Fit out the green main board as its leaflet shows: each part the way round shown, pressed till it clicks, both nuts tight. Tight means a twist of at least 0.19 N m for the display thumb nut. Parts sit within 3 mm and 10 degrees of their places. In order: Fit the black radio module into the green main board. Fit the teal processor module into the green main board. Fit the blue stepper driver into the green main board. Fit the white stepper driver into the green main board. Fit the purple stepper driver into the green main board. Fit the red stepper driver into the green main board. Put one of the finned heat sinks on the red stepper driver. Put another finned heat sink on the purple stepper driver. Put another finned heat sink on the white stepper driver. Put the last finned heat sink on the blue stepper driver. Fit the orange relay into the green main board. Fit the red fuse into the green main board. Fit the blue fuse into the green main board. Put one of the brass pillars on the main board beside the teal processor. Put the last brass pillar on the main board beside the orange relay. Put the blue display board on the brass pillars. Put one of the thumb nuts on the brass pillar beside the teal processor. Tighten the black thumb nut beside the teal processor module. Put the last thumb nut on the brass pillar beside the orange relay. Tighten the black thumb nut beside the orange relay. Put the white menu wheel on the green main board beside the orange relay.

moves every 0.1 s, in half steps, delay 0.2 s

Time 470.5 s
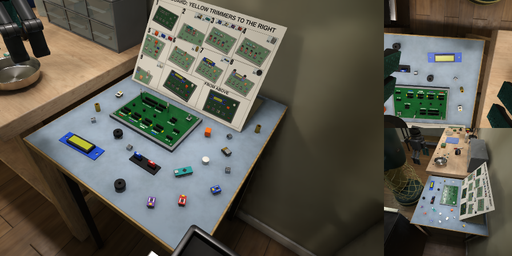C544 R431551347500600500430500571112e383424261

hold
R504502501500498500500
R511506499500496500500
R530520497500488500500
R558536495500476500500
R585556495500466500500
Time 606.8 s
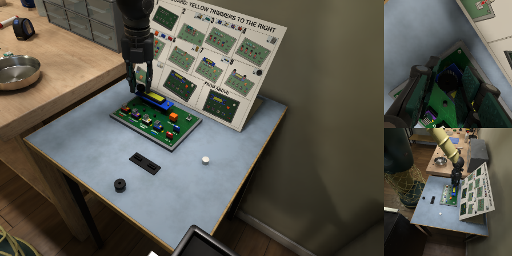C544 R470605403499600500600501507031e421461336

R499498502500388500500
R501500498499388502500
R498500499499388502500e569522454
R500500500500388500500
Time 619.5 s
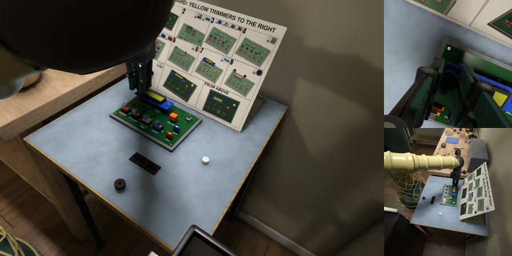C544 R470604403499600501585501447021e484507290

R500500500498606499500e483468514
R500500500498606499500
R500500500499606497500e481466515
R500500500499608497500
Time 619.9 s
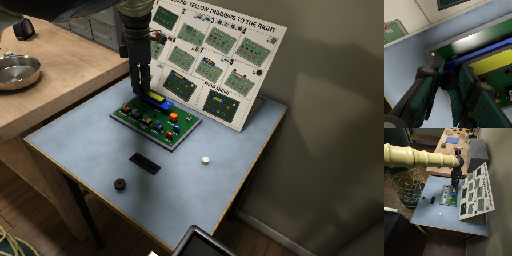C544 R470604403500600501531501405021e481501292

R500500500498608499500e478466518
R500500500500608500500
R500500500500610500500e470460522
R500500500498612499500e470462524
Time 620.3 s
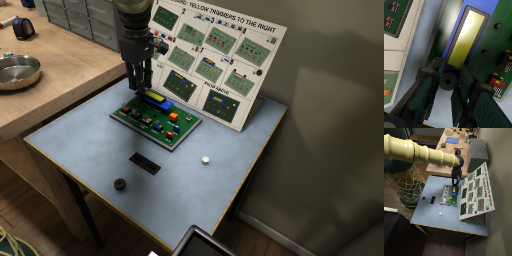C544 R470604403501600501445501416021e477493296

R500500500498612499500
R500500500498612499500e462458528
R500500500498612499500
R500500500498612499500e456458533
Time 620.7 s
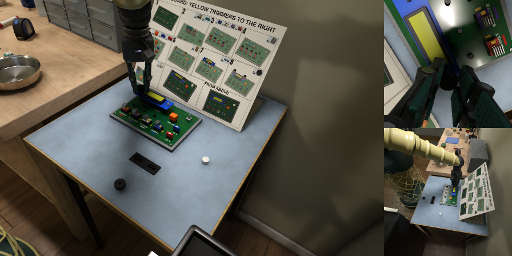C544 R470604403500600500404500474021e470485301

R498500499499612497500
R498500499499610497500e449460537
R500500500498610499500
R500500500498612499500
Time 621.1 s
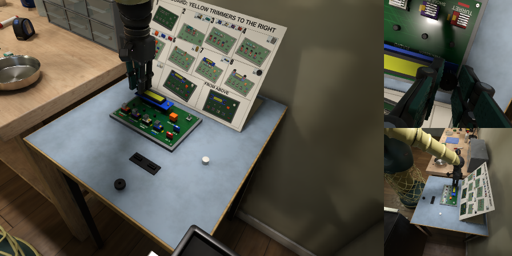C544 R470605404499600500416500554021e461476307

R500500500498612499500e440464544
R498500499499612497500
R500500500499612497500e436472545
R500500500498612499500
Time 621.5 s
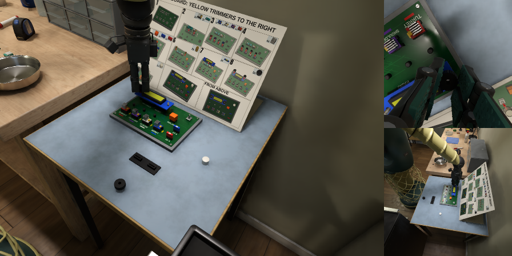C544 R470605404498600500483500599021e450469315

R500500500498612499500
R500500500498612499500e430482550
R498500499498612499500
R500500500498610499500e430492550
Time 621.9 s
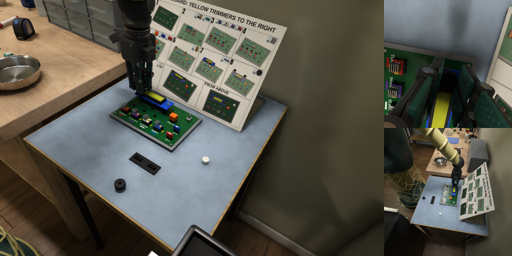C544 R470605403498600501562501578021e437463325

R500500500498610499500
R500500500498596499500e438500546
R500500500498570499500
R500500500499542497500
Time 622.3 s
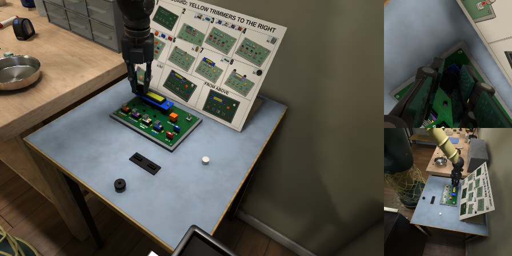C544 R470605403498600501600502497022e423461335

R500500500499520497500
hold
hold
R500500500500502500514
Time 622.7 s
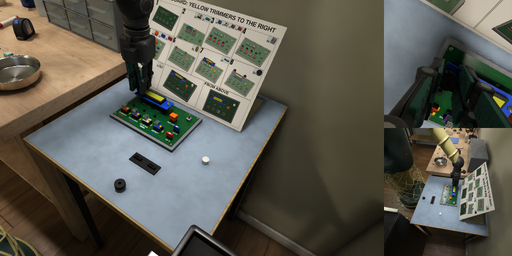C544 R470605403499600501593501464021e416461340

R500500500500502500507
hold
hold
R498500499500502500500
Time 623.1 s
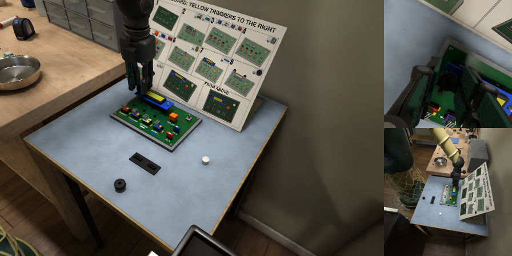C544 R470605404499600500593501463033e416461340

R498500499500510500500
R500500500500518500500
R500500500500522500500e492502504
R500500500500522500500
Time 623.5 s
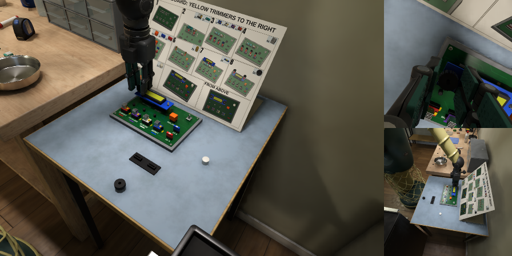C544 R469605403499600500592501462029e415461340

R500500500500514500500
hold
hold
hold
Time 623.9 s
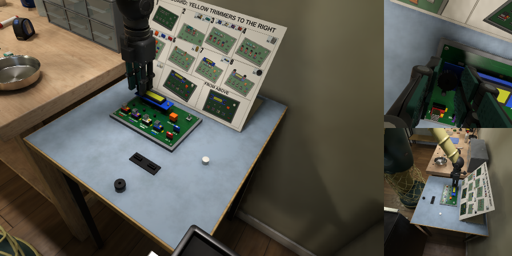C544 R470605403499600501585501447029e413462341

R499482496
R500464487
R499468456
R500484420
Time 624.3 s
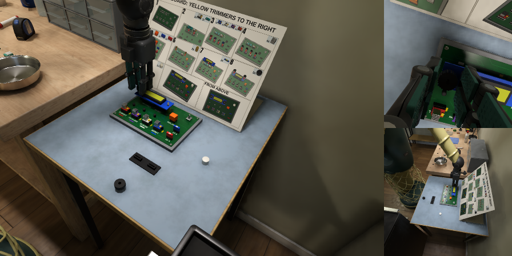C544 R470604403499600500585501447029e413461341

R503496390e514454440
R502498373500502500508e519452431
R502498366e510456434
R500500366e498462447
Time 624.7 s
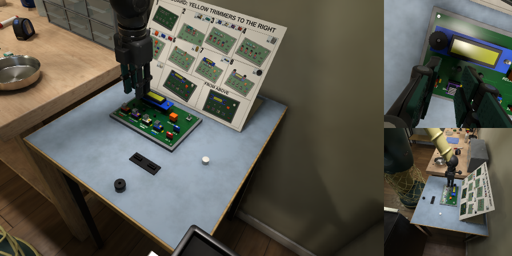C544 R469600391499600501585501447029e413453332

R500500366e503466444
R502500366e512466435
R503502367e520472429
R503510369498502499500e526478430
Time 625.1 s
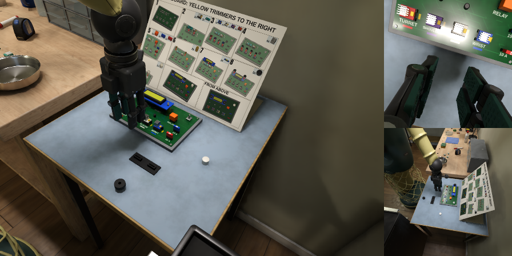C544 R469600359499600501585501447037e415444318

R501532389e538496451
R499552416
R502550453
R501536482
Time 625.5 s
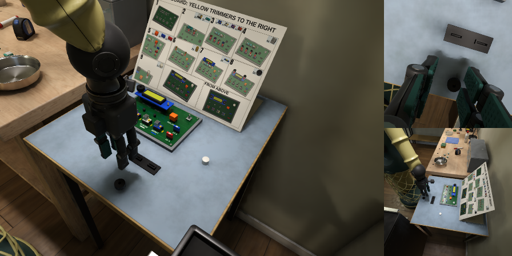C544 R470603332500600502584501446037e421439302

R499516497
hold
hold
hold
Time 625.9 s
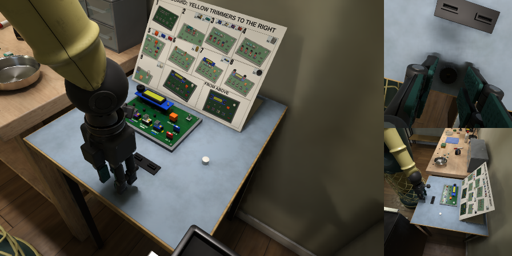C544 R470611326499600501584501446037e428443302

R500504500
R500508500
R500516500
R500520500
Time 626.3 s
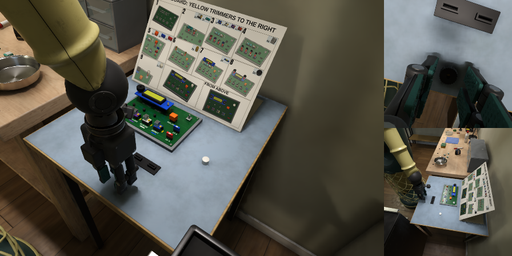C544 R470612326499600501584501446037e428443303

R500518500
R500512500
hold
hold
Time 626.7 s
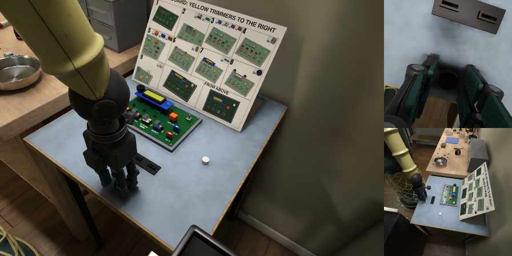C544 R470615326499600501584501446037e431446304

R497498501500500500474
hold
R500500500
hold
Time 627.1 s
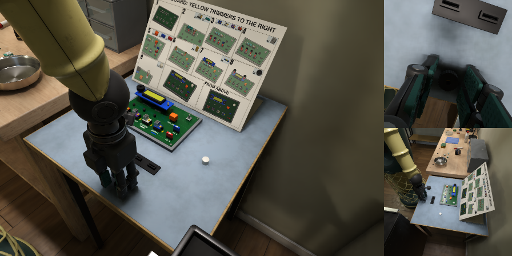C544 R470616326499600501584501446030e431446305

R500500500
hold
hold
R501478504500492500500
R501456509500478500500
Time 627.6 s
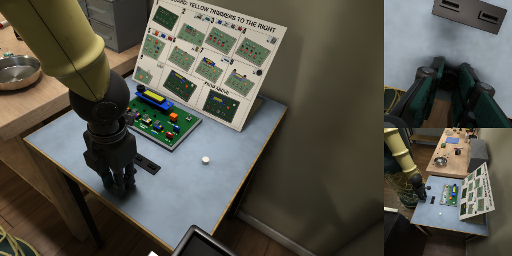C544 R470616326499600501584501446021e431446305

R504432516500450500500
R507424525500424500500e482462436
R511448531499410502500e509480436
R513482533499404502500e536504450
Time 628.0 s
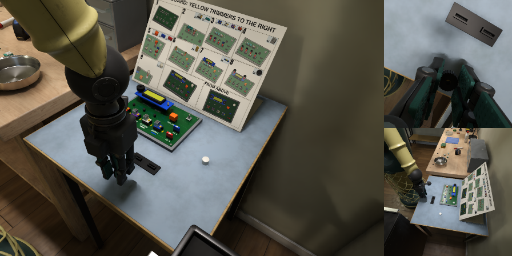C544 R470605328500600501595501470021e426441300

R512500535499400502500e548516458
R512500535500400500500e550518459
R511498533502400501500
R511500533502400501500
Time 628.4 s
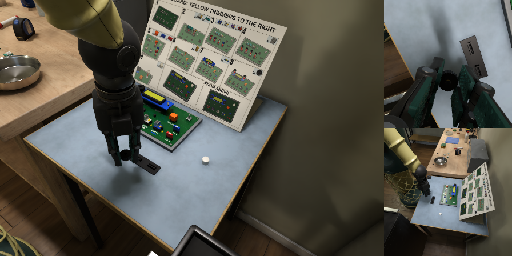C544 R473601336498600500591502541021e431440289

R511502533500402500500e557530459
R510500535500402500500
R510500535502402501500
R511500533502400501500e557542459
